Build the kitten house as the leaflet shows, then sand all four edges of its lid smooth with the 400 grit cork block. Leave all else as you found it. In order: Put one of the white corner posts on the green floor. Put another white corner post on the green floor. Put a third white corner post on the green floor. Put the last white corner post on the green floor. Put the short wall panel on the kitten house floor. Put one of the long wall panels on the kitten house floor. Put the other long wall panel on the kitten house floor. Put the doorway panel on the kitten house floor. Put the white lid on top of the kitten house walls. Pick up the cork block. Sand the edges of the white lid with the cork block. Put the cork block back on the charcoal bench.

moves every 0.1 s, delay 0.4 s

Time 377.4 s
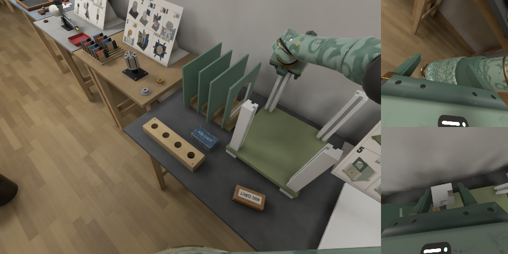C553 R594611404543576549575501434062e583547309 L414685245554562557584460464110e400588182 E498552

R499480498
R499489498
hold
R500500500
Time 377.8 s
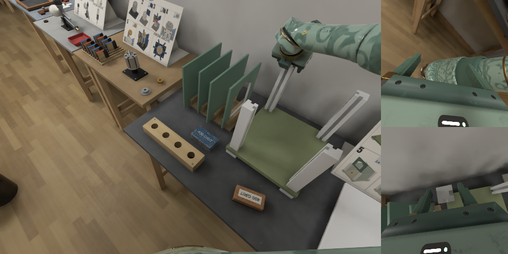C553 R592601403543576550575501434062e587540308 L414685245554562557584460464110e400588182 E498552

hold
R500499500
R500495500e500498499 L500496500e499496500
R500486500e500493498 L500488500e499488500
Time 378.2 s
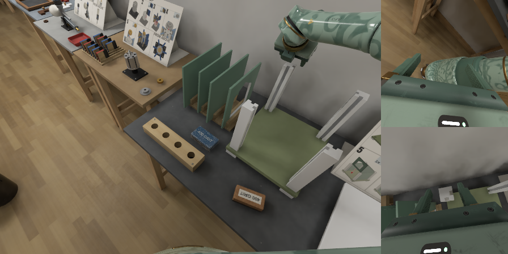C553 R592596402543576549575501434062e589536308 L414685245554562557584460464110e400588182 E498552

R500480499e499488497 L500481500e499481499
R500478499e498486497 L500478499e498479499
R500483499e498489498 L500482499e498481500
R500490500e498495499 L500489500e499489501
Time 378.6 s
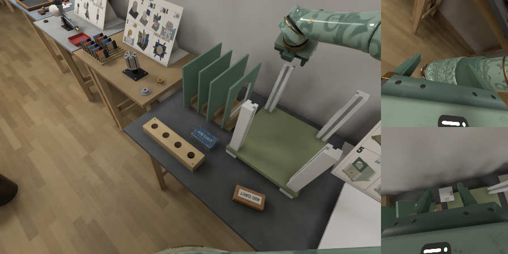C553 R592596402543576549575501434062e588536308 L414685245554562557584460464110e400587182 E498552

R500498501e499501500
L500499500
hold
hold
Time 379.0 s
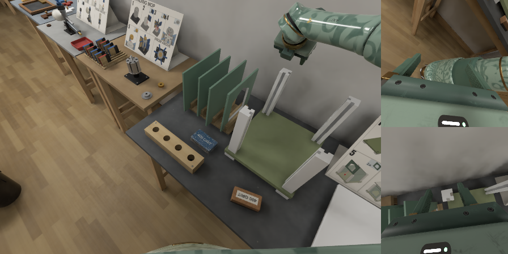C553 R592596404543576549575501434062e588539309 L414685247554562557584460464110e399588184 E498552

hold
B501501500
B504502499
B508505498
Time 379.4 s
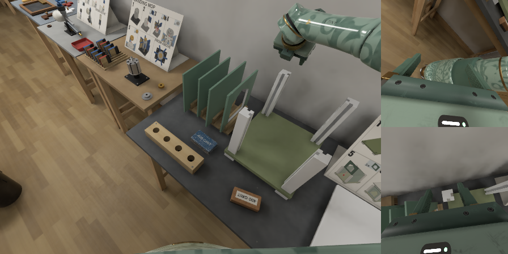C553 R592596404543576549575501434062e588540308 L414685247554562557584460464110e399588184 E498552

B513508497
B517510496
B521512496
L500500500 B524514495
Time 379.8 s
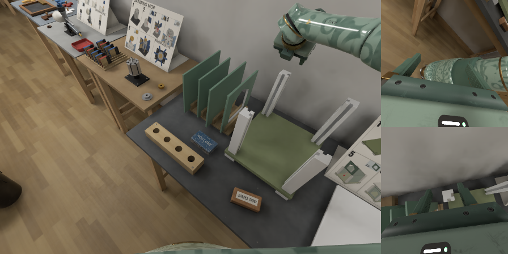C553 R592596404543576549575501434062e587540309 L414685247554562557584460464110e399588184 E498552

B527516494
B529518494
B531519493
B532519493
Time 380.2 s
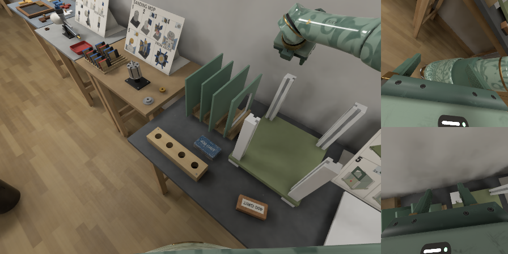C553 R592596404543576549575501434062e588540308 L414685247554562557584460464110e400588183 E498552

B533519493
B533519493
B531519493
B530518493
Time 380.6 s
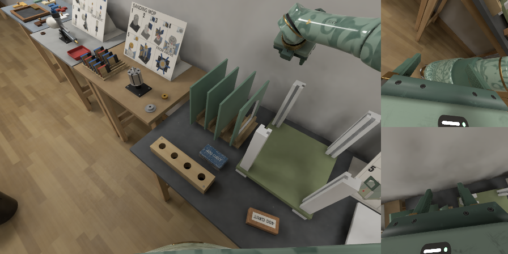C553 R592596404543576549575501434062e588540308 L414685247554562557584460464110e399588184 E498552

B528516494
B525515495
B522514495
B519511496
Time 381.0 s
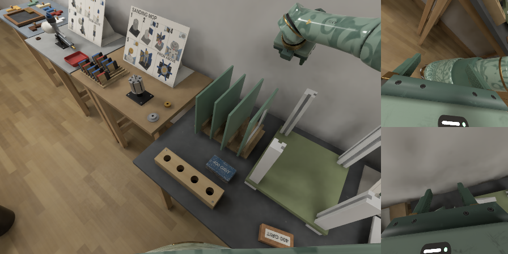C553 R592596404543576549575501434062e588540307 L414685247554562557584460464110e400588182 E498552

B515508497
B510506498
B505504499
hold
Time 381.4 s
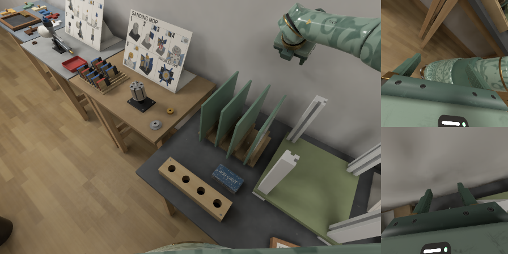C553 R592596404543576549575501434062e588540308 L414685247554562557584460464110e399588184 E498552

hold
hold
hold
hold
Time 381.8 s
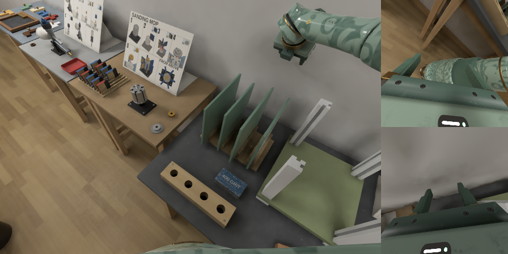C553 R592596404543576549575501434062e588540308 L414685247554562557584460464110e399588184 E498552

hold
R500499499
hold
hold
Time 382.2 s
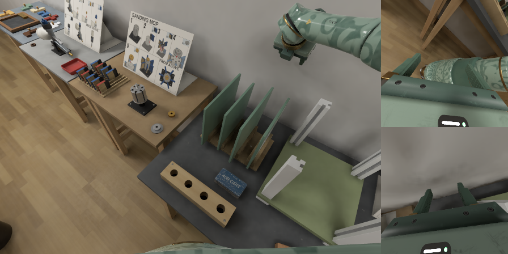C553 R592596404543576549575501434062e588540308 L414685247554562557584460464110e399588184 E498552

E493500
E470499
E439497
E414496
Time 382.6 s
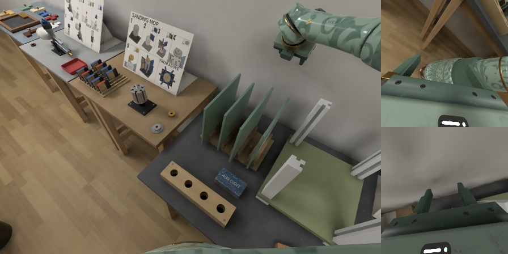C553 R592596404543576549575501434062e588540308 L414685247554562557584460464110e399588184 E498552

E406496
E421496
hold
hold
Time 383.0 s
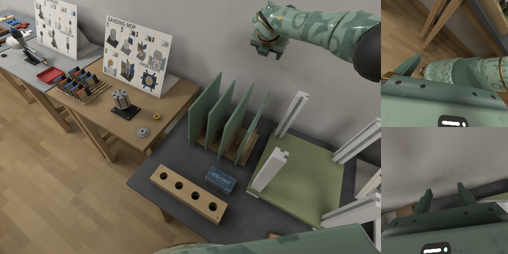C552 R564596416535576555584501446062e575541321 L413685233544562565589460477110e407588169 E489552

hold
hold
hold
hold
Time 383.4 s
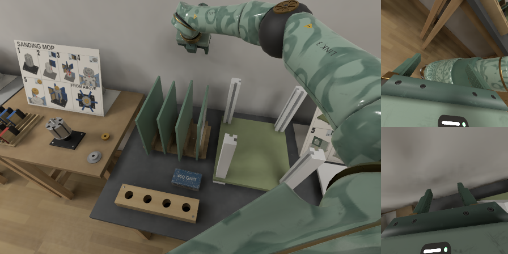C552 R504596426516576563597501474062e543541338 L416686205522562575591460506110e431588142 E471551

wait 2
R498501499500499500500
R494502498499497501500
R488504495497495503500
R483506493496492504500
R478508491495490505500e498498500
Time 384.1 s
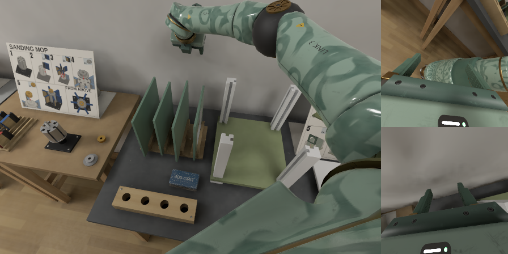C551 R501596425515576564597501476062e541541339 L416686204521562576591460507110e432588141 E470551

R472509489495488507500e498498500
R466507486495486509500
R462507482494484511500e502501500
R457505480494482513500
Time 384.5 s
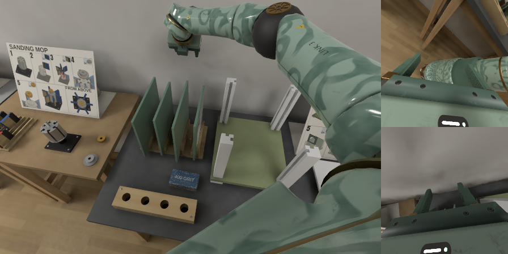C551 R495599423506579561599504485062e542542339 L416686204521562576591460507110e432588141 E470551

R453501478496481515500e501501500
R451497476497482517500e501500500
R449490474498482519500e501500500
R449485474499483521500e500501500
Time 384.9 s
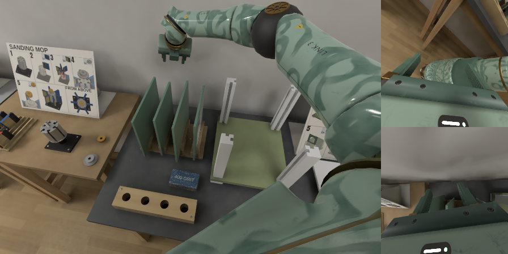C551 R480602416482583553598517506062e541542339 L416686204521562576591460507110e432588141 E470551

R451479476501485522500e499500500
R454474479503488524500e501502500
R458469482504492525500e502504500
R465467487505496524500e501504500
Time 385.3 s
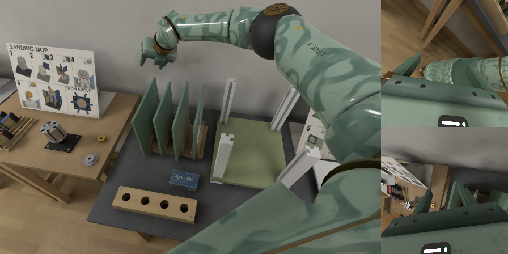C551 R458600405449576540586541530062e541542339 L416686204521562576591460507110e432588141 E470551

R472465493506501523500e501503500
R480466499506505522500e501503500
R488470505506509519500
R497476511505514515500e501504500
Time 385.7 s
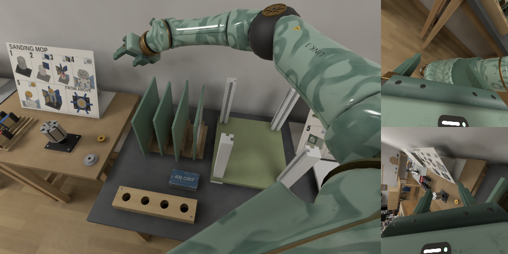C551 R437587396419548533558567545062e540542338 L416685204521562576591460507110e432588141 E470551

R504484513504517511500e501504500
R510493516503519506500e501504499
R516501516500521502500e498504500
R521509514498522497500e497501500
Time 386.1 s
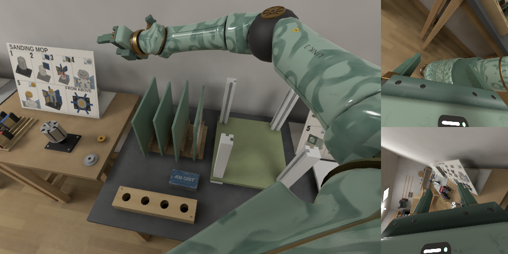C551 R431574397414522546544578545062e540543338 L416686204521562576591460507110e432588141 E470551

R525517511496521492500e497501500
R527522507495520488500e498501499
R529527501493518485500e496501500
R530530495491516482500e496501500
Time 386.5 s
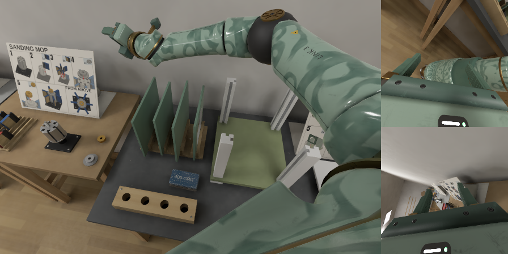C551 R438574404431519570553579531062e540544338 L416685204521562576591460507110e432588141 E470551

R530532489489513480500e496500500
R528531483488510479500e498500499
R526528480488508479500
R525526478487505480500
